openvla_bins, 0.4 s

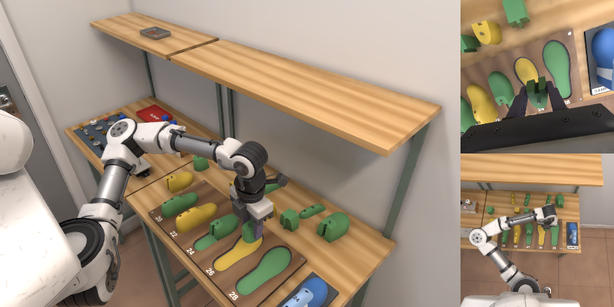R 56 192 849, 6 80 60, 59 45 -67, 38. Base. Camera 765, -6 -80 -59

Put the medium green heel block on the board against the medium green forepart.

61 125 146 127 124 125 74 128 128 128
